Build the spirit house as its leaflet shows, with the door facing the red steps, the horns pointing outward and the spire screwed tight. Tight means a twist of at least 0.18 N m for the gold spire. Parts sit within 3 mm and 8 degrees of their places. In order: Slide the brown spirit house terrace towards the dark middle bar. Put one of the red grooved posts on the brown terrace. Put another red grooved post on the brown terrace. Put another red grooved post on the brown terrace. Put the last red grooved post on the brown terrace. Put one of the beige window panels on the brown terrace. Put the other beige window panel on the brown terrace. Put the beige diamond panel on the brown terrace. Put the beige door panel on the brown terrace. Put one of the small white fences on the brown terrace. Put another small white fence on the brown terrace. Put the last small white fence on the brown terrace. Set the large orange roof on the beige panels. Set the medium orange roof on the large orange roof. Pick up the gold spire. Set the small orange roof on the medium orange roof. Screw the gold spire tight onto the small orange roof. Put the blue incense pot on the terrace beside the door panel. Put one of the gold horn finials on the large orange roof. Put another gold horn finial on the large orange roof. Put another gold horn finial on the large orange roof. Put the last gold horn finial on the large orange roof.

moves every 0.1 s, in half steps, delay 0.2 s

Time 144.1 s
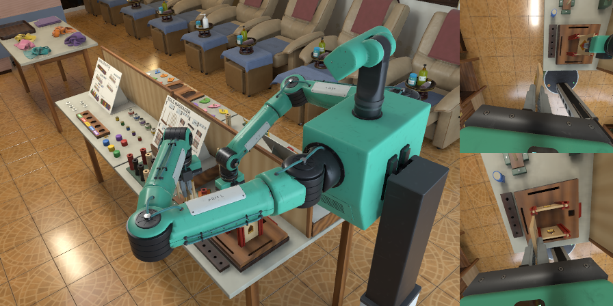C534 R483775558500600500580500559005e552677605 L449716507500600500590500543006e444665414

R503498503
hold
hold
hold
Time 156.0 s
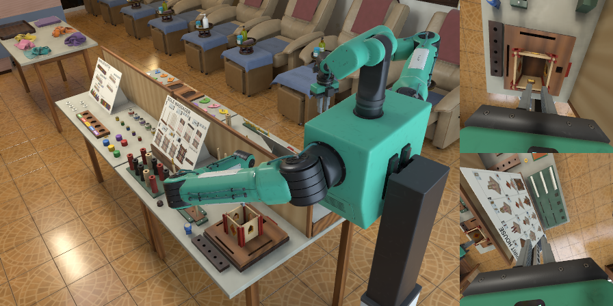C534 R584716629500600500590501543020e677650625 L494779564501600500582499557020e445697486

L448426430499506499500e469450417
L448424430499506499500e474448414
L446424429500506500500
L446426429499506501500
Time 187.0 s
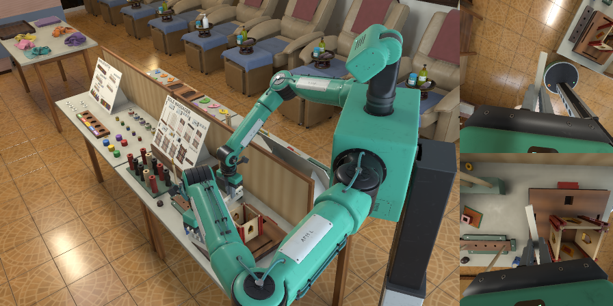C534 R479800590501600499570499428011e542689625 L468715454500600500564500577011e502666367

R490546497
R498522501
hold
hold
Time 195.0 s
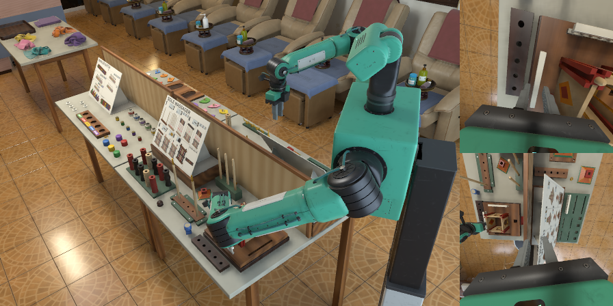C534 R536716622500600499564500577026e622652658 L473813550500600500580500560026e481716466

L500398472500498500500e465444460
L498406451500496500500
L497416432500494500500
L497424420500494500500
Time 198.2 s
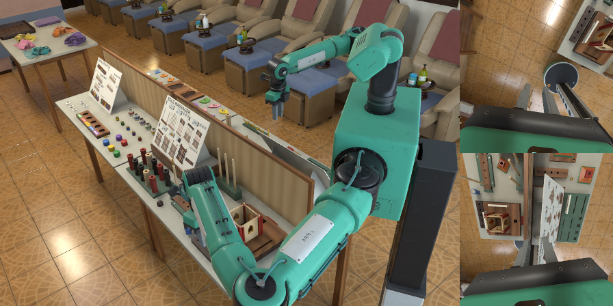C534 R536718622500600499564500577026e622652658 L468717454500600500564500577026e502667367

R500550500e494546500 L502550499e498548501
R502552499e494546500 L502552499e498548501
R502546499e496544500 L502546499e498544501
R504542499e496544500 L504542499e498544501
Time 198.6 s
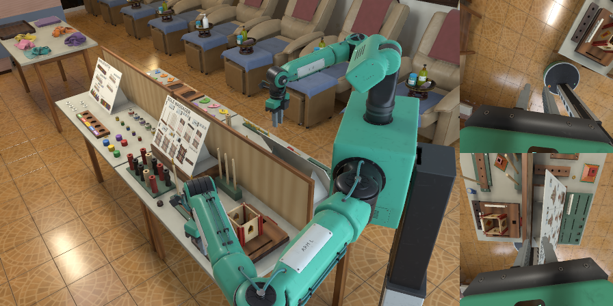C534 R536728622500600499564500577026e621662658 L468727454500600500564500577026e502676367

R504542499e496542500 L504542499e498546501
R504542499e496542500 L504542499e497546503
R502542499e496544500 L502542499e497544503
R502542499e496544500 L502542499e497544503
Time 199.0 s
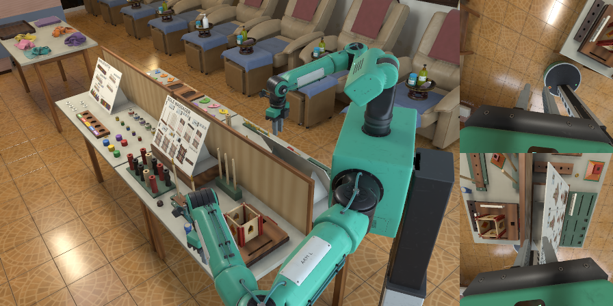C534 R536739622500600499564500577026e621671658 L468738454500600500564500577026e502685367

R502534499e496542500 L502534499e497544503
R502520499e497530499 L502520499e497532503
hold
hold
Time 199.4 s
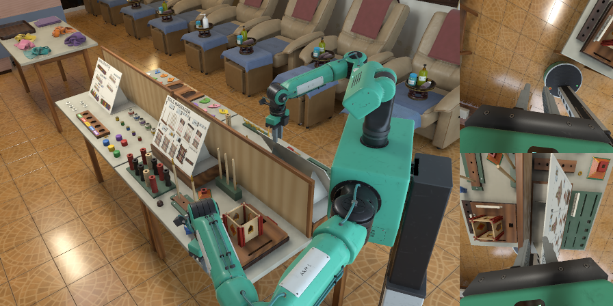C534 R536745622500600499564500577026e622680658 L468744454500600500564500577026e502694367

hold
hold
hold
B499499500
B497497501
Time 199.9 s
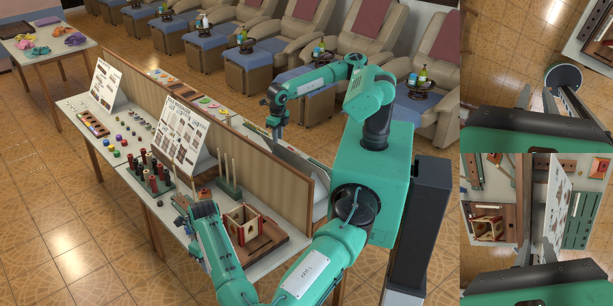C534 R536745622500600499564500577026e622680658 L468744454500600500564500577026e502694367

B493492504
B489487506
B485482508
B481478509
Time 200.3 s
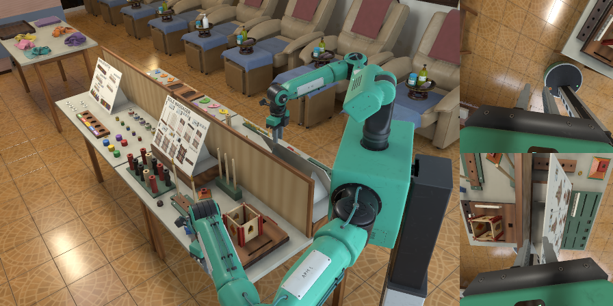C534 R538745623501600500563500578026e624680660 L471744454500600500563500578026e507694367

B477473511
B473469513
B470465515
B467461516
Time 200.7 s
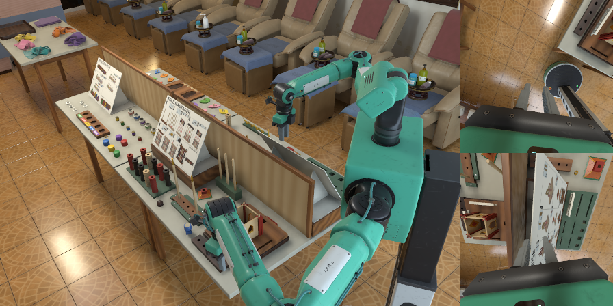C534 R545745626500600500561500579026e631680667 L484744456500600500561500579026e524694371

B464457518
B461454519
B459452520
B457449522
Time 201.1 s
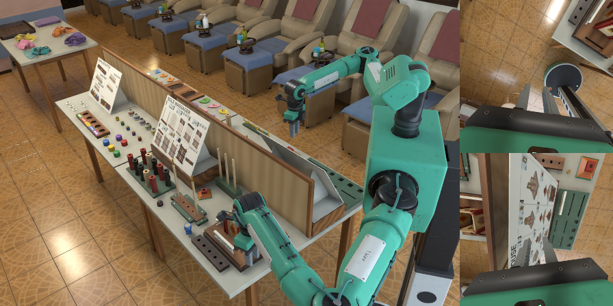C534 R559745634500600500557500582026e643680679 L506744460500600500557500582026e551694378

B455447523
B453445523
B453444523
B453443524
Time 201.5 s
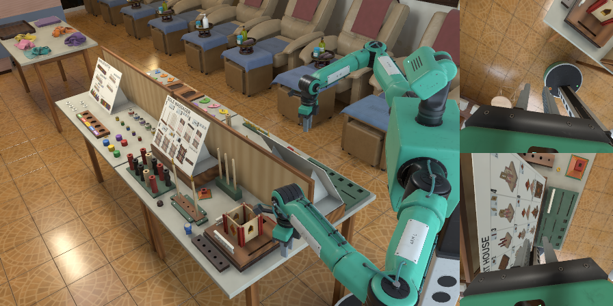C534 R575745644500600500552500586026e657680694 L534744468500600500551500586026e585694388

B452442524
B451442524
B452443524
B453444524
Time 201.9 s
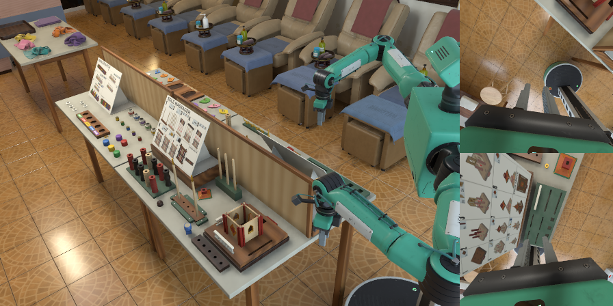C534 R593745657500600500545500589026e671680713 L564744478500600500545500589026e621694402

B454445523
B456447522
B457449521
B459452520
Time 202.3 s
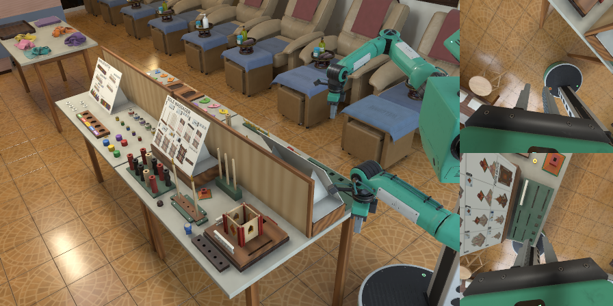C534 R609745670500600499539500592026e682680731 L593744490500600500539500592026e654694418

B462455519
B465458518
B467462516
B470465515
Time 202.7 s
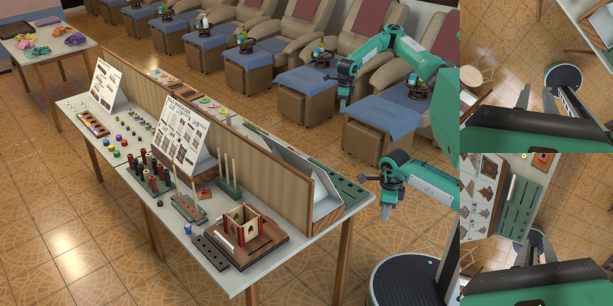C534 R624745684500600499533500594026e691680747 L619744503500600500533500595026e681694433

B474469513
B478474511
B481478509
B485483508
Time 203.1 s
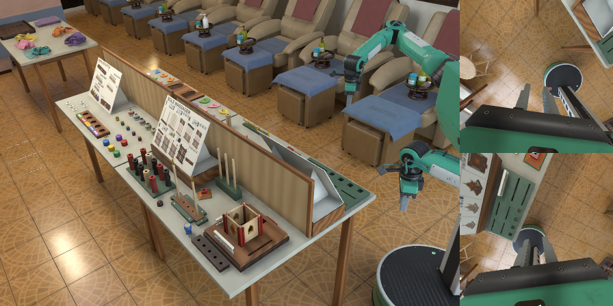C534 R632745693500600499529501596026e697680758 L634744512500600500529500596026e699694444

B489488506
B493493503
hold
hold
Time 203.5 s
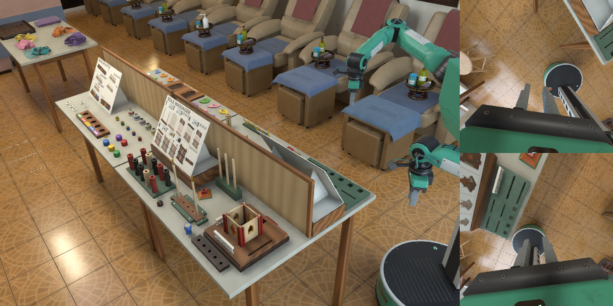C534 R635745696500600499528500596026e699680763 L641744515500600500527500596026e707694449

hold
hold
hold
hold
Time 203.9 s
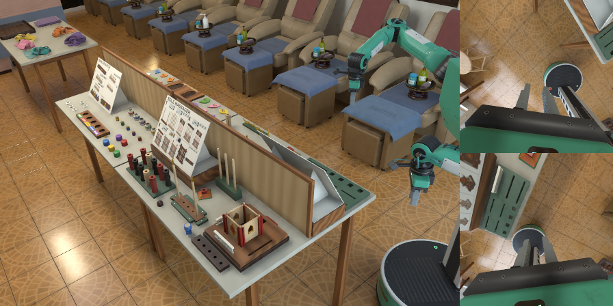C534 R635745696501600500527500596026e699680763 L640744515500600500527500596026e707694449

hold
hold
hold
B501498501
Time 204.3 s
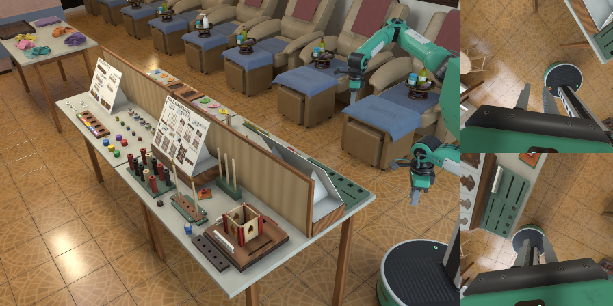C534 R635745696500600500528500596026e699680763 L641744515500600500527500596026e707694449

B503491504
B506482508
B509473512
B511464516
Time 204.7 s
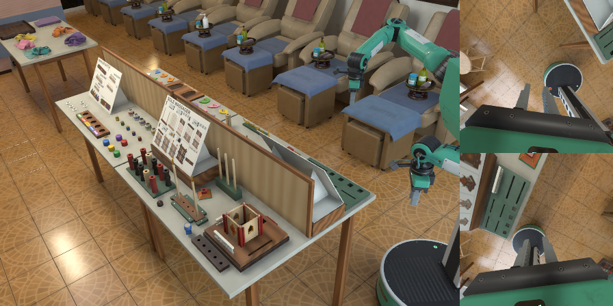C534 R633744697500600500526500596026e696680766 L641744516500600500526500597026e708694452

B514457519
B517450522
B519445524
B520440527
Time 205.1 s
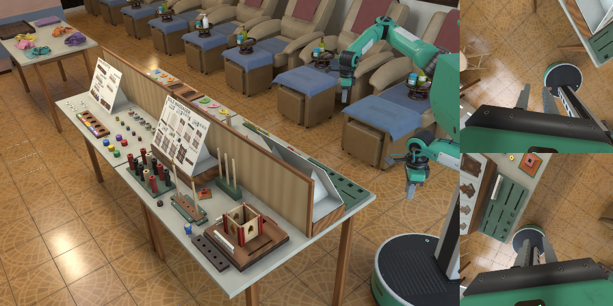C534 R624745707500600500522500598026e681680780 L640744527500600500522500598026e709694467

B522437529
B523434530
B523433530
B523433529
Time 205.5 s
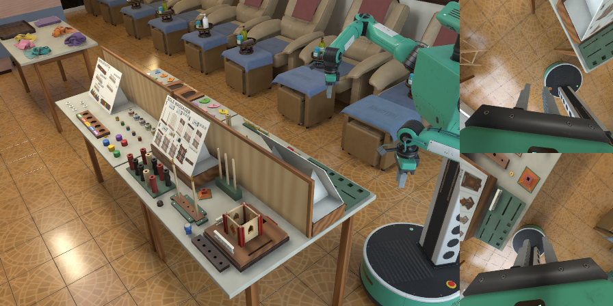C534 R606745722500600500514500599026e657680800 L637744543500600500513500599026e711694491

B523435529
B522438528
B520443526
B517448523
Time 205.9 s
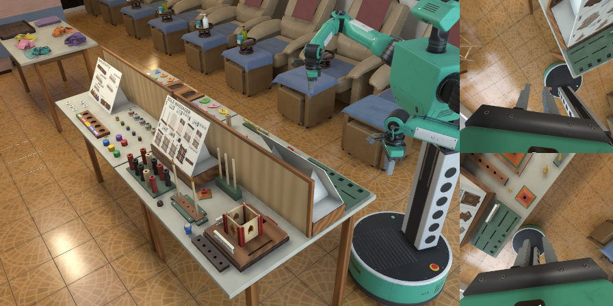C534 R586745737501600499505500600026e630680819 L632744562500600500505500600026e711694515

B515453520
B513460517
B511469514
B508478510
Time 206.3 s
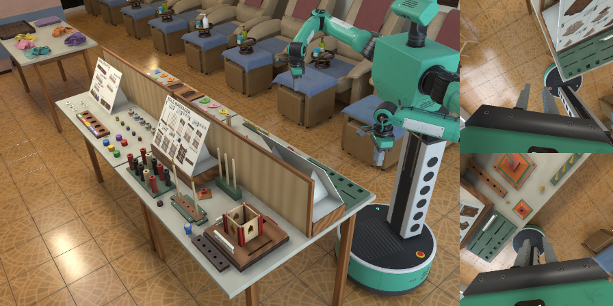C534 R568745748501600499498501600026e610680831 L627744577500600500498500600026e709694533

B504487506
hold
hold
hold
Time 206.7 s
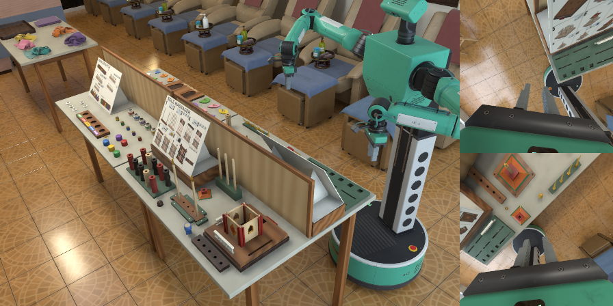C534 R562745751501600500496500600026e603680834 L624744581500600500496500600026e709694538

hold
hold
hold
hold
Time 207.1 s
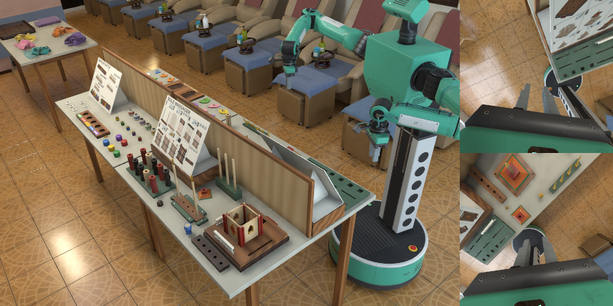C534 R563745750500600500496500600026e603680834 L625744580500600500496500600026e709694538

hold
L494512517500506500506
L479526537500512500500
L465542559500518500500
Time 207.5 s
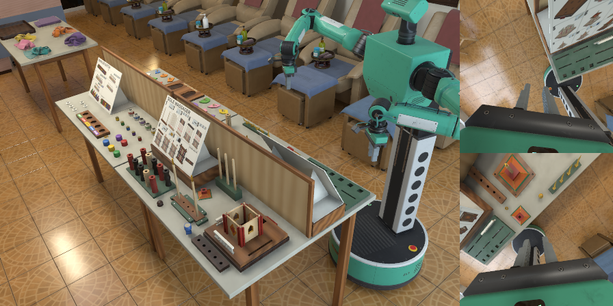C534 R563745750501600500496500600026e603680834 L625744580500600500496500600026e707694538

L456550575500522500500
L454556581500526500500
L455556584500526500500e397514517
L456558582501526503500
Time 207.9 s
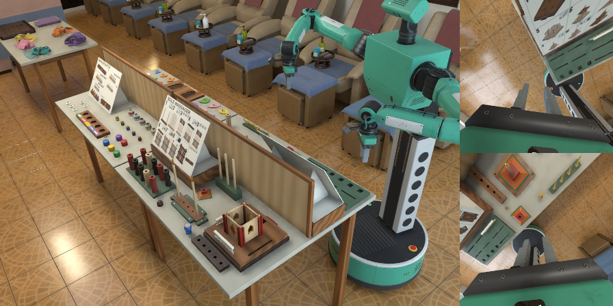C534 R563745750501600500496500600026e603680834 L617754594500600500510500599032e690697539

L454556581501526503500
L454558581500526500500
L454556581500526500500
L454558581502524501500e408528546
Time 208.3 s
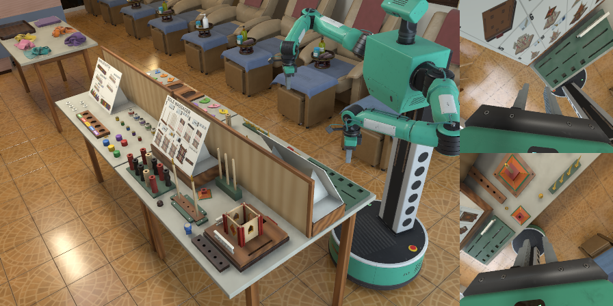C534 R563745750501600500496500600026e603680834 L607767611500600500529500596032e668702545

L454558581501524503500
L455556579499526502500
L455556579499526502500
L455556579502526501500
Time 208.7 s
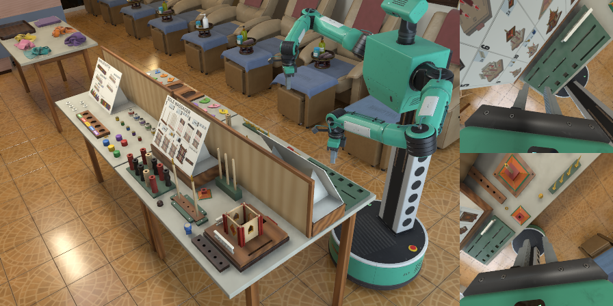C534 R563745750501600500496500600026e603680834 L596779628500600500547500588032e649709556

L455556579502526501500
L455556579501526503500e433534575
L455556579501524503500e438532579
L455558579500524500500e443536583
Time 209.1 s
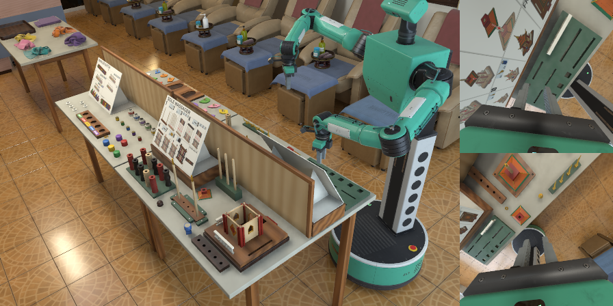C534 R563745751501600500496500600026e603680834 L586792646501600500563500578032e633717571

L456560577500526500500e450540586
L458566570501524503500e460542581
L465570557501520503500e472542573
L481564533e485536552
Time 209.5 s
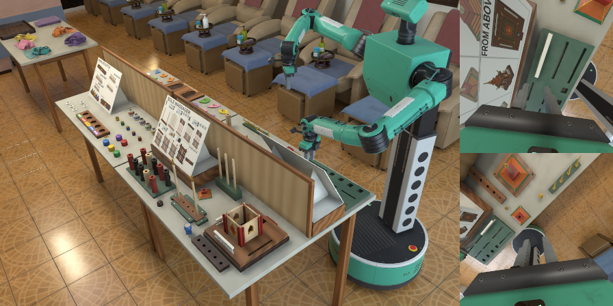C534 R563745751501600500496500600026e603680834 L576805663501600500576499565032e622725589

L494548511501504503500
L501526498
hold
hold
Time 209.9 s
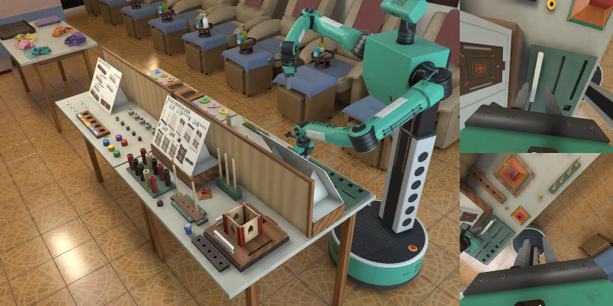C534 R563745751501600500496500600026e603680834 L572817669500600500581500559032e621731596

hold
L501512498498498499500
L502526494
L502532494
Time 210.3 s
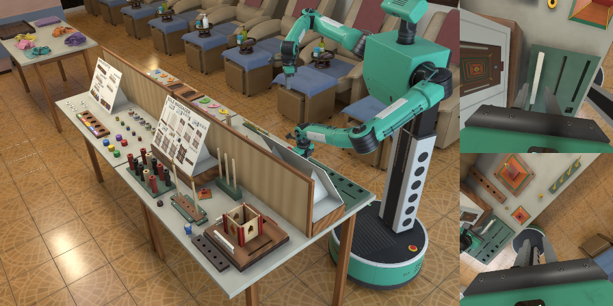C534 R563745751501600500496500600026e603680834 L572818669500600500581500559032e621732596

L501528496
L503516499
hold
hold
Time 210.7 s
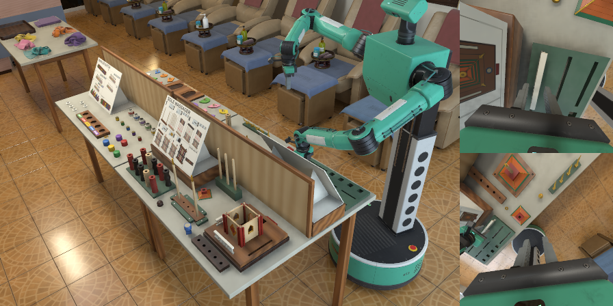C534 R563745751501600500496500600026e603680834 L572825669500600499580500560032e622735598

L503498499500500500474
hold
hold
hold
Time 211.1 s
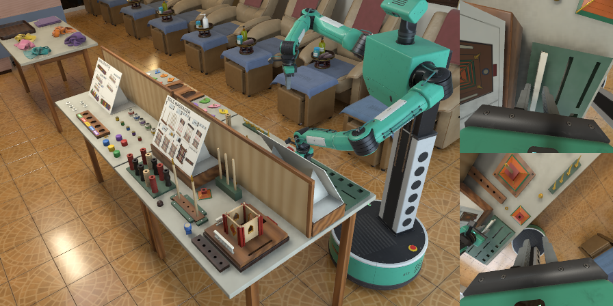C534 R563745751501600500496500600026e603680834 L571825669500600499580500560011e622735598

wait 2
R486512492500508500514 L503474499
R467526485500516500500 L503446497
R448542478500526500500 L507420488500498500500e495456473
R433552474500534500500 L516406476500494500500e501444458
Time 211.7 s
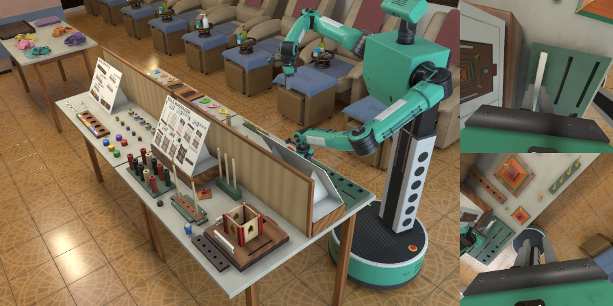C534 R560748749501600500502500600040e600679832 L572819669500600499580500560011e621732596

R425558472501536503500 L528406455500486500500
R425558471501536503500 L538414440500480500500
R427558472499536502500e446504439 L546420430501476498500
R425558472499538502500 L547422428501476498500
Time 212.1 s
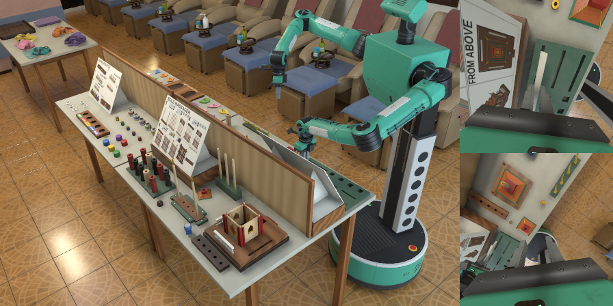C534 R546759745501600500524500597040e589679821 L575803662500600499576501565011e625721584

R423558471499538502500 L547422428501478498500
R423560471499536502500 L546424430500478500500
R425560473499536502500 L545424427500478500500e557456436
R425560473499538502500 L547424428501476498500e560452439
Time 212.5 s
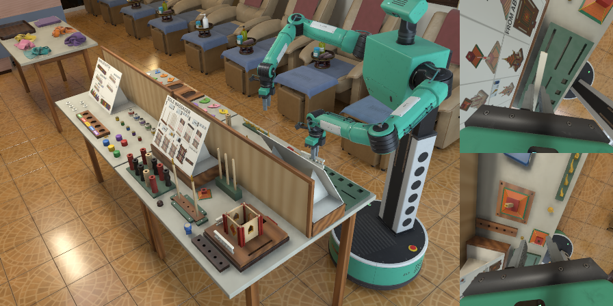C534 R529772739501600500549499587040e579682807 L585786647500600500564500577011e635713568

R425558472501538503500 L545422427501476498500
R429560473501536503500 L547422428500478500500
R440564477499530502500 L547422428500478500500
R453566482499524502500 L547422428499476497500
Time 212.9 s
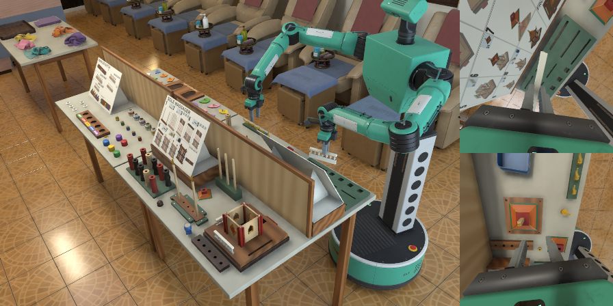C534 R513785733501600500571499571040e570691792 L594770632500600500550500586011e650703555

R474558490499514504500 L545422427499476497500
R489546496 L545422427500478500500
R498524499 L546422430500478500500e584464466
Re494504483 L546422430500478500500
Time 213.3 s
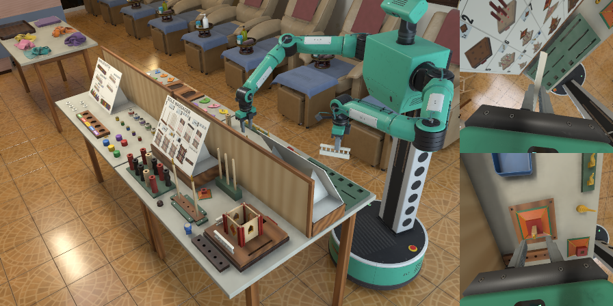C534 R504800729500600500580500559040e567700783 L604752615500600500533500594011e667696545

L544424429501478498500
R502496501 L544424429501476498500
L544424429498476499500
L544422429498478499500
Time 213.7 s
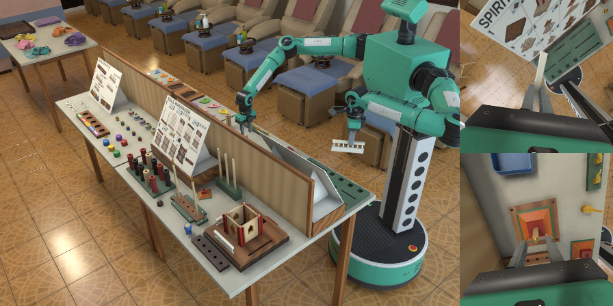C534 R504801729500600500580500560040e567700782 L612738602500600501520500598011e685690540

L543424431500478500500
L542428435500478500500
L534444449501482498500
L522460465499488497500
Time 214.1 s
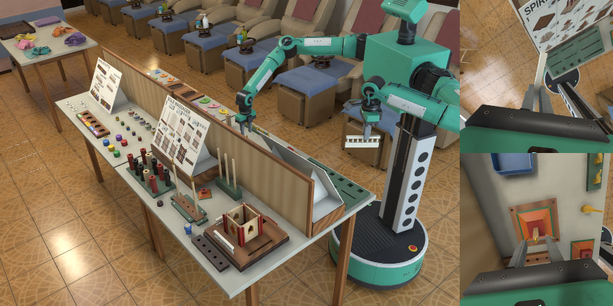C534 R504801729500600500580500560040e567700782 L621722587499600500503500600011e701688538

L511478483
hold
hold
hold
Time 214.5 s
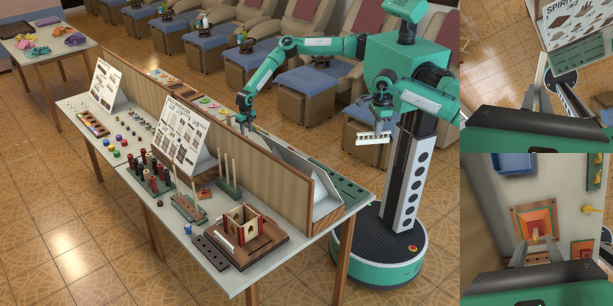C534 R504801729500600500580500560040e567700782 L625715580500600500496500600011e705687538

hold
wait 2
L500498504
hold
L503498503
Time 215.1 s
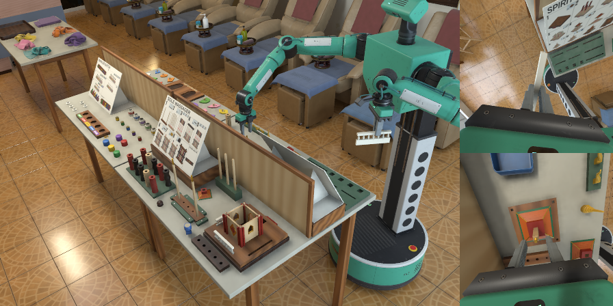C534 R504801729500600500580500560040e567700782 L625715580500600500496500600011e704687538

hold
hold
R504512495501500498500
R505526491
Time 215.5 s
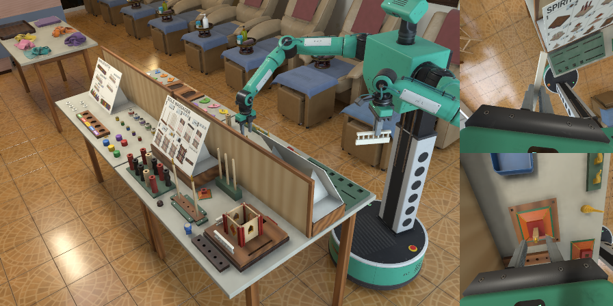C534 R504801729500600500580500560040e567700782 L625715580500600500496500600011e704687538

R505538493
R503544497
R504550501
R503548503
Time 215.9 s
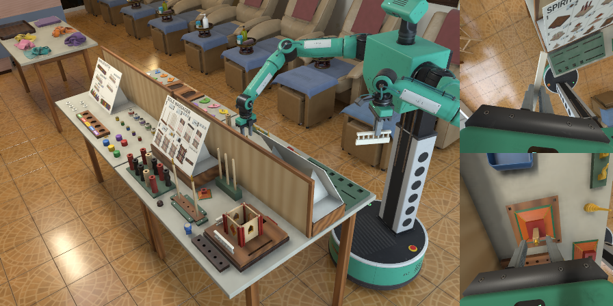C534 R505809728501600500580499560040e566705779 L625715580500600500496500600011e704687538

R501540503
R502532501
R502518501
hold
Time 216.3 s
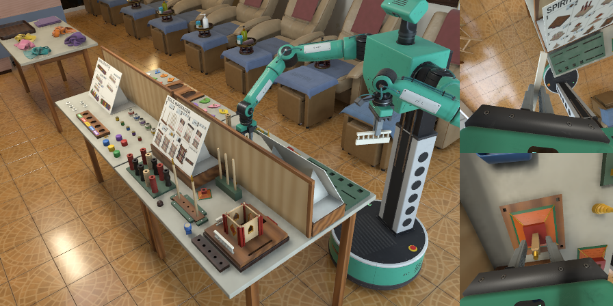C534 R505818728501600500580499560040e566711776 L625715580500600500496500600011e704687538

hold
R501498503500500500467
hold
hold
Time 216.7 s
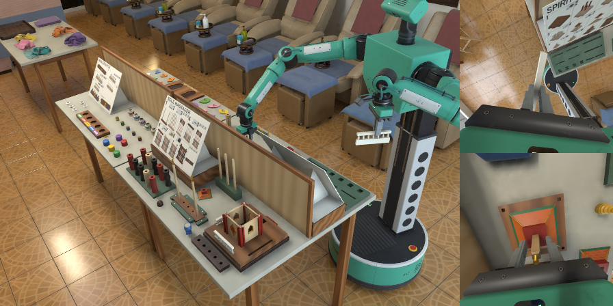C534 R505819728501600500580499560030e566712775 L625715580500600500496500600011e704687538

R504498501
hold
hold
hold
